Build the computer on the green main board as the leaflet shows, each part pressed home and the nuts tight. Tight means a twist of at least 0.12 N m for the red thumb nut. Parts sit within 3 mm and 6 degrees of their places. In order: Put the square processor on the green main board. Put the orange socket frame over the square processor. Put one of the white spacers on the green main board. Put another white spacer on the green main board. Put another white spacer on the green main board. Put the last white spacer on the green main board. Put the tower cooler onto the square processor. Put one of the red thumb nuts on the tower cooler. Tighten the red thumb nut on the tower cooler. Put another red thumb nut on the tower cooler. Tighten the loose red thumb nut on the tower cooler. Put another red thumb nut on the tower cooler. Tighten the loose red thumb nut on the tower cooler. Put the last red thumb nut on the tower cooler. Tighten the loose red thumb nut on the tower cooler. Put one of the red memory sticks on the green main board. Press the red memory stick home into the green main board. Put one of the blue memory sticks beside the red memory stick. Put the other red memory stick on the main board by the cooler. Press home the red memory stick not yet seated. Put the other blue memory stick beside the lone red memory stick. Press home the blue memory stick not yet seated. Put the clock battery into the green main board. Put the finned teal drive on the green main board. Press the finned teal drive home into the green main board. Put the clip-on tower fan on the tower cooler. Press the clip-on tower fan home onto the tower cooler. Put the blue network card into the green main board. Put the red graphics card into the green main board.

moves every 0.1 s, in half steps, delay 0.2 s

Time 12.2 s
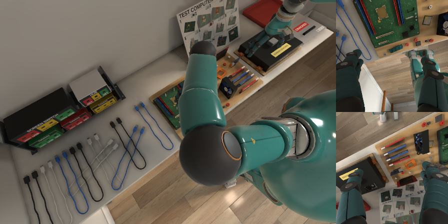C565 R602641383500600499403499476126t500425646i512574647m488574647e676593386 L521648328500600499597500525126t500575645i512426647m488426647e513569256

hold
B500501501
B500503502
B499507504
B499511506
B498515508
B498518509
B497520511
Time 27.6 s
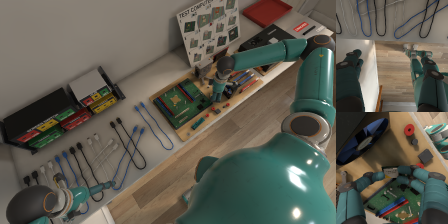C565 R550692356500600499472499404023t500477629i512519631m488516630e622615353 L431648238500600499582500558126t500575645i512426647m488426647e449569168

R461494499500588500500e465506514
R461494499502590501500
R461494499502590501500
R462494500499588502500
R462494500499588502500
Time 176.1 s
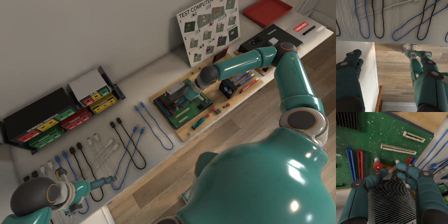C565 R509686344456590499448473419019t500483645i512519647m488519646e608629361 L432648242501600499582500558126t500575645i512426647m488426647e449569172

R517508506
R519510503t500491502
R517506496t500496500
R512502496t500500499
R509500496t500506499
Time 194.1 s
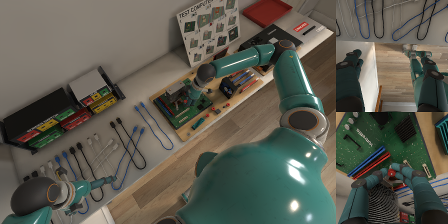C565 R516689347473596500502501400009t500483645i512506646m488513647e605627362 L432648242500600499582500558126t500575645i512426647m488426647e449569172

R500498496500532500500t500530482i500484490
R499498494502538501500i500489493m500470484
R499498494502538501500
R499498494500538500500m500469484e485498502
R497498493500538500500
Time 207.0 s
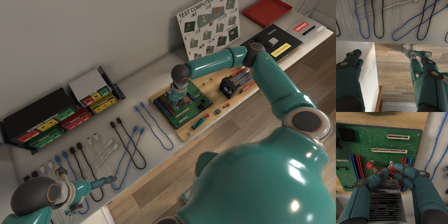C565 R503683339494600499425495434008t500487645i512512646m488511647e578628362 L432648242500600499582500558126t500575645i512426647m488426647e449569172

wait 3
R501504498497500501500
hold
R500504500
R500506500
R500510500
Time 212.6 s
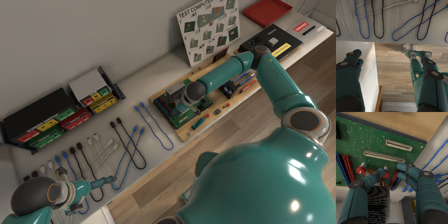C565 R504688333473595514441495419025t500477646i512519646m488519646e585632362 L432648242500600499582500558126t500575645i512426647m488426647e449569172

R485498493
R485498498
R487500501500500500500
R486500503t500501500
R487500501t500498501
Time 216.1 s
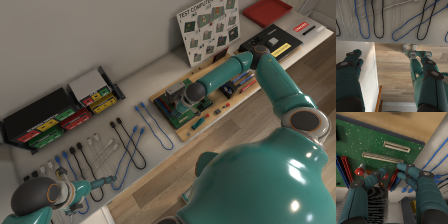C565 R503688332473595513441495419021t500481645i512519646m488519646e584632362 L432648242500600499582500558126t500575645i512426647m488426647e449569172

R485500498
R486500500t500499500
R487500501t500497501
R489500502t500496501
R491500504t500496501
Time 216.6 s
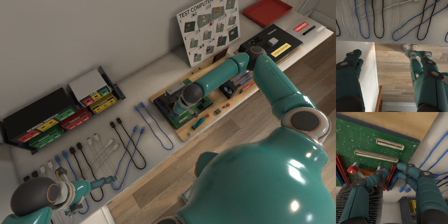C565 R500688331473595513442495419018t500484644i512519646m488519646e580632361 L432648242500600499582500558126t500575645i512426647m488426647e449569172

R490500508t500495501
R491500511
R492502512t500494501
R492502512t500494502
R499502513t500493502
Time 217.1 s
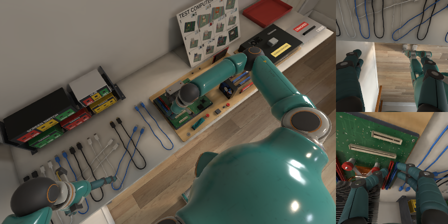C565 R498688332473595513442495419019t500483644i512519646m488519646e579632361 L432648242500600499582500558126t500575645i512426647m488426647e449569172

R503500514
R508500514t500493502
R508500514t500492502
R510502514
R514502511t500491503
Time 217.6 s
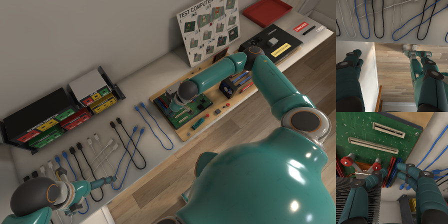C565 R497687335472595513442494419020t500482645i512519646m488519646e580632361 L432648242501600499582500558126t500575645i512426647m488426647e449569172

R516502508
R517502506t500492502
R518504505
R517504499
R514500497t500501500
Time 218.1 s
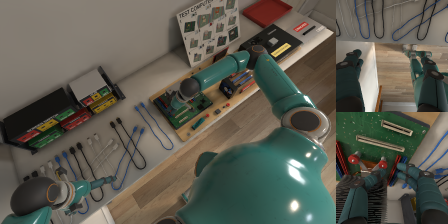C565 R499687338473595514442495419027t500475647i512519646m488519646e583631362 L432648242500600499582500558126t500575645i512426647m488426647e449569172

R511500498t500502499
R509502496t500505499
R507504493t500505499
R508504491t500506499
R508504488t500506498
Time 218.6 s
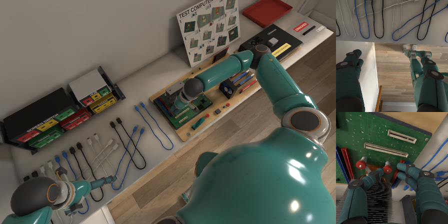C565 R502687337473595513442495419027t500475647i512519646m488519646e585631362 L432648242500600499582500558126t500575645i512426647m488426647e449569172

R504502486t500507498
R501500487t500507498
R499500487t500507498
R497500486t500507498
R494500487t500507498
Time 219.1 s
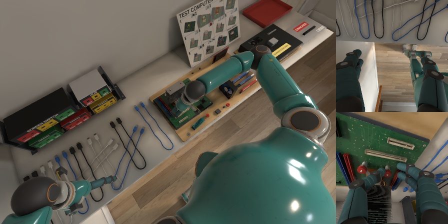C565 R504688335473595514441495419025t500477646i512519646m488519646e586632362 L432648242500600499582500558126t500575645i512426647m488426647e449569172

R490498489t500507498
R486498491
R485500493
R484498495
R487500499t500500501
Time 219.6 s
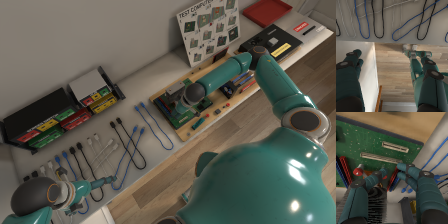C565 R503688332473595513441495419019t500483644i512519646m488519646e583633362 L432648242500600499582500558126t500575645i512426647m488426647e449569172

R487500501t500497501
R487500501t500495501
R487500501t500495501
R490500505t500495501
R492502509t500495501
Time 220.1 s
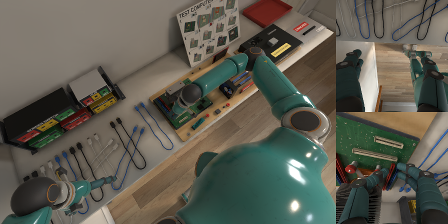C565 R499688331473595513442495419019t500483644i512519646m488519646e579633361 L432648242500600499582500558126t500575645i512426647m488426647e449569172

R492502512t500495502
R493502515t500494502
R495502516t500493502
R499500513t500492502
R503500514
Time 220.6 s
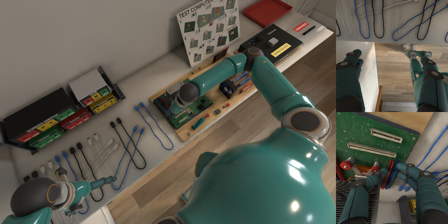C565 R497688333473595513442495419019t500483644i512519646m488519646e579633361 L432648241500600499582500558126t500575645i512426647m488426647e449569172

R508500514t500491503
R510500514
R513500513t500491503
R515500510t500491502
R516502505
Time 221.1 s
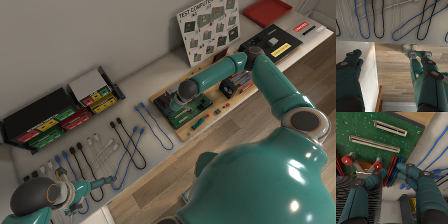C565 R497687336472595513442494419021t500481646i512519646m488519646e581632362 L432648242501600499582500558126t500575645i512426647m488426647e449569172

R517502504
R516502501t500498500
R514502500t500501500
R511502498t500503499
R509502496t500505499
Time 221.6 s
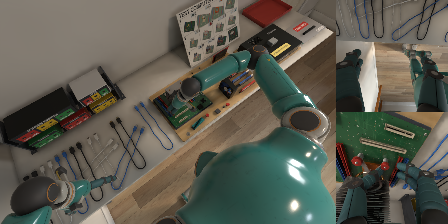C565 R500687337473595513442495419030t500473647i512519646m488519646e584632362 L432648242500600499582500558126t500575645i512426647m488426647e449569172

R508502498t500506498
Rt500507498
Rt500507498
R499500497
Rt500507498
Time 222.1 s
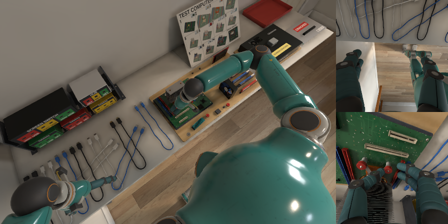C565 R502688337473595513442495419026t500476646i512519646m488519646e586632362 L432648242500600499582500558126t500575645i512426647m488426647e449569172

hold
R502500494t500507498
R504502490t500508498
R506504487
R502502485t500508498
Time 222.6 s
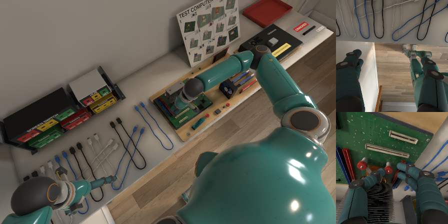C565 R503688337473595514441495419025t500478646i512519646m488519646e586632362 L432648242500600499582500558126t500575645i512426647m488426647e449569172

R501500484t500508498
R499500483t500508498
R495500485e491496499
R490500486t500508498
R487498487
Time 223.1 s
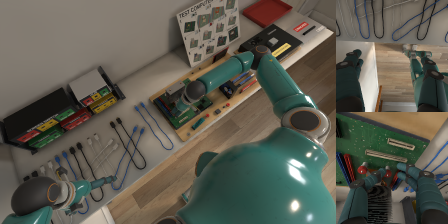C565 R504688334473595514441495419022t500480646i512519646m488519646e585632362 L432648242500600499582500558126t500575645i512426647m488426647e449569172

R488498490
R484498495t500504498
R482498498t500503499
R484498499t500500499
R486498500t500498501
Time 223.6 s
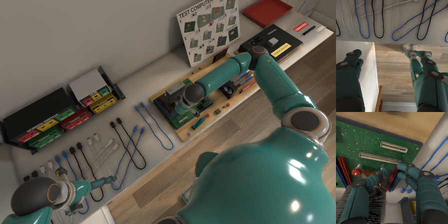C565 R502688331473595513441495419017t500485644i512519646m488519646e582632362 L432648242500600499582500558126t500575645i512426647m488426647e449569172

R487500501t500496501
R490500505t500496501
R491500506t500495501
R490500508t500495502
R489502510t500494502
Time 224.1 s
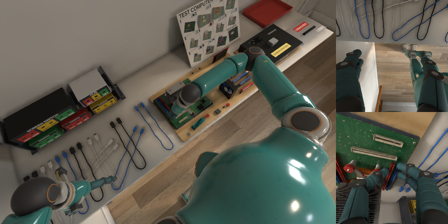C565 R499688332473595513442495419017t500485644i512519646m488519646e579632361 L432648242500600499582500558126t500575645i512426647m488426647e449569172

R494500513t500493502
R500500514t500493502
R502500515t500492502
R504500517
R506500516t500491503
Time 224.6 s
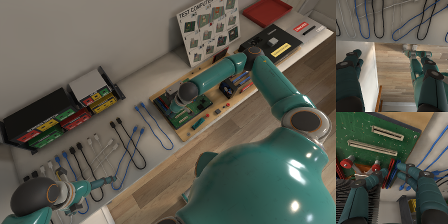C565 R497688334472595513442494419019t500483644i512519646m488519646e579632361 L432648242500600499582500558126t500575645i512426647m488426647e449569172

R511500512t500491503
R515500510t500491503
R516502508t500491502
R516502505
R516502501
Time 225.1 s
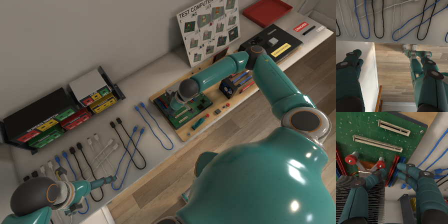C565 R498687337472595514442494419023t500479646i512519646m488519646e582631362 L432648242501600499582500558126t500575645i512426647m488426647e449569172

R515500498t500499500
R513500499t500502499
R509502496t500505499
R509504494t500506498
R509506494t500507498
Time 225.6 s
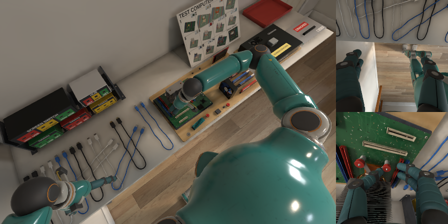C565 R502687337473595513442495419029t500473647i512519646m488519646e585631362 L432648242500600499582500558126t500575645i512426647m488426647e449569172

R508506491t500507498
R506504487t500507498
R502502485t500507499
R500500486t500508498
R498500485
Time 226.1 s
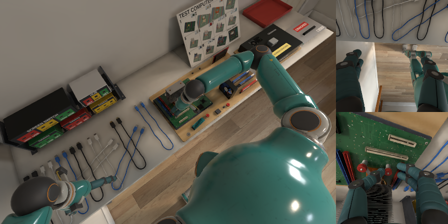C565 R504688336473595514441495419026t500476646i512519646m488519646e586632362 L432648242500600499582500558126t500575645i512426647m488426647e449569172

R494500487t500508498
R489500488t500508498
R486498489t500508498
R485498490
R482498495
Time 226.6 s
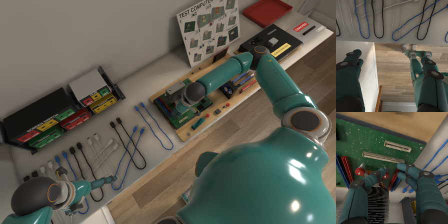C565 R504689332474596513441495419023t500480646i512519646m488519646e584633362 L432648242500600499582500558126t500575645i512426647m488426647e449569172

R481498500
R485500502t500501500
R488500500t500498501
R489500502t500495501
R491500506t500495501
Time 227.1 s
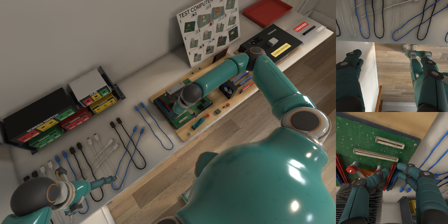C565 R500688331473595513441495419016t500486644i512519646m488519646e580633361 L432648242500600499582500558126t500575645i512426647m488426647e449569172

R492500509t500495501
R491500511t500494502
R492502512t500493502
R497500512t500493502
R501500513t500492502
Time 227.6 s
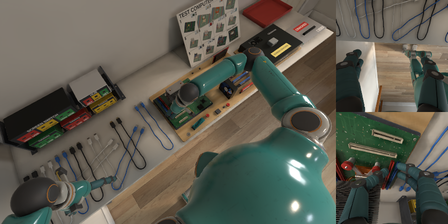C565 R497688333473595513442495419018t500484644i512519646m488519646e579633361 L432648242500600499582500558126t500575645i512426647m488426647e449569172

R505498515t500491502
R508500514
R510500514t500491502
R514500511t500491503
R517502511t500490503
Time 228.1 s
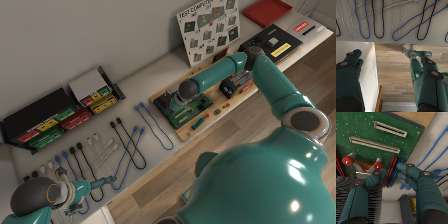C565 R497687335472595513442494419020t500483644i512519646m488519646e580632361 L432648242500600499582500558126t500575645i512426647m488426647e449569172

R518502509t500489503
R520504506
R522508502t500488503
R517506499
R512504496t500498500
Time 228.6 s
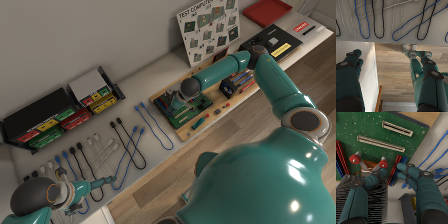C565 R500687337472595514442495419027t500476646i512519646m488519646e584631362 L432648242500600499582500558126t500575645i512426647m488426647e449569172

R509502494t500506499
R509504494t500508498
R509504494t500508498
R506504490t500508498
R503502488t500507498
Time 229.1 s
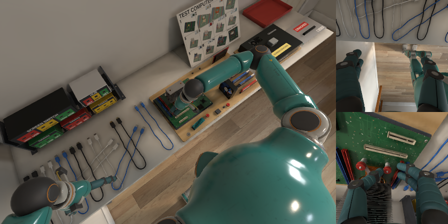C565 R503688336473595513441495419027t500475647i512519646m488519646e586632362 L432648242500600499582500558126t500575645i512426647m488426647e449569172

R500500486t500507498
R498500485t500508498
R495500485
R490498489t500508498
R486498491
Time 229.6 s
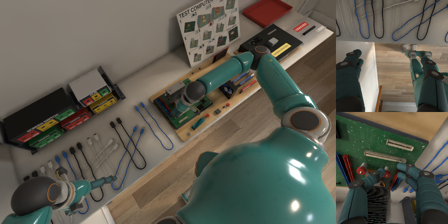C565 R504689334473595513441495419023t500479646i512519646m488519646e585633362 L432648242500600499582500558126t500575645i512426647m488426647e449569172

R484498492
R483498494
R485496498
Rt500501500
Rt500498501
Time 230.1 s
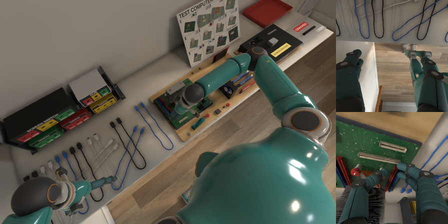C565 R502688331473595513441495419018t500485644i512519646m488519646e582633361 L432648242500600499582500558126t500575645i512426647m488426647e449569172

Rt500496501
Rt500494501
R498496496t500494501
R496492491t500494502
R495482492t500494502
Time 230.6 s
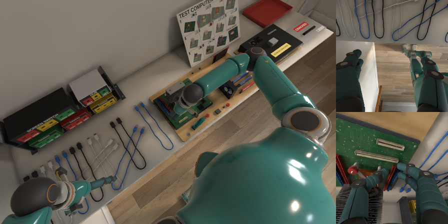C565 R501688331473595513442495419020t500482644i512519646m488519646e581633361 L432648242500600499582500558126t500575645i512426647m488426647e449569172

R501476503502498497500t500498501e493476503
R514484530510492488500t500501500
R525500554517488480500
R519512541512492484500
R508518514
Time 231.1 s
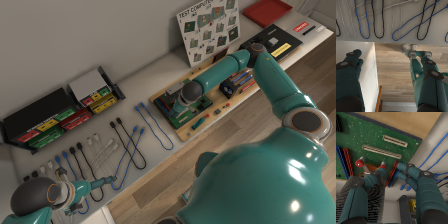C565 R503685336480596519446505416023t500479646i512519646m488519646e580628362 L432648242500600499582500558126t500575645i512426647m488426647e449569172

R500520500
R498520499
R500512500
hold
hold
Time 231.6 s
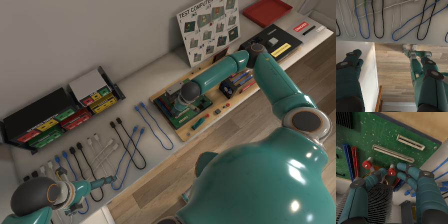C565 R504689338482596520447508416023t500479646i512519646m488519646e580630362 L432648242500600499582500558126t500575645i512426647m488426647e449569172

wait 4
Rt500506499i500496500m500496500
R498500499501500503500
Rt500506500
R500502500t500499500i500496500m500496500
Rt500499500i500496501m500496501
Ri500496500
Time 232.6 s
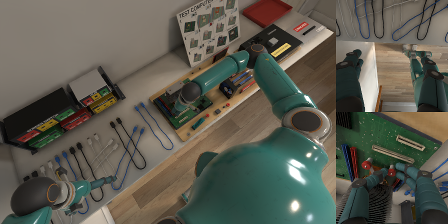C565 R504689338481596521447508416015t500484646i512515646m488516646e581630362 L432648242500600499582500558126t500575645i512426647m488426647e449569172

Ri500495500m500496500
R499500502500502500500i500495500m500494500
Ri500495500m500499500
Ri500495500
R500500500500510500500t500508497i500496498m500493497
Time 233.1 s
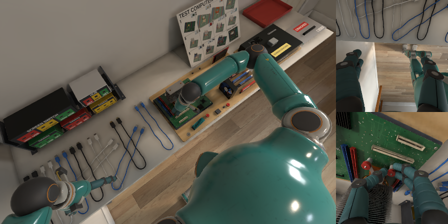C565 R504689338481596521446507416011t500482646i512509647m488512648e581630362 L432648242500600499582500558126t500575645i512426647m488426647e449569172

R498500499500524500500t500521491i500487493m500482492
R497500498500534500500t500531482i500479487m500473486
R497498498500538500500t500530482m500471485
R495498497500538500500m500471484
R495498497500538500500t500529482i500491494m500469483
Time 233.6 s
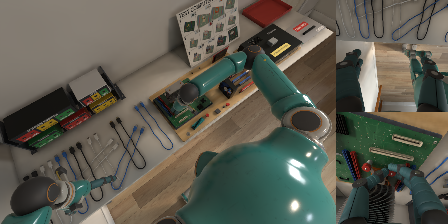C565 R504689338486596524431508428000t500487644i512494640m488512647e577631361 L432648242500600499582500558126t500575645i512426647m488426647e449569172

R495498497500538500500i500490494m500468482
R493498496500538500500
R493498496500538500500
R494498498500540500500
R494498498500538500500e473490495
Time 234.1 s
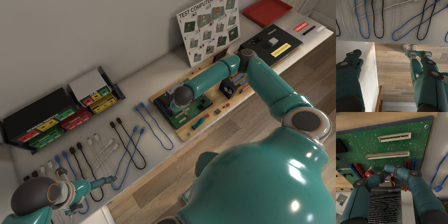C565 R504689338495596527411508456000t500487644i512492639m488512647e571634359 L432648242500600499582500558126t500575645i512426647m488426647e449569172

R494498498502538501500e473474497
R494498498502530501500
R496498500500516500500
hold
hold
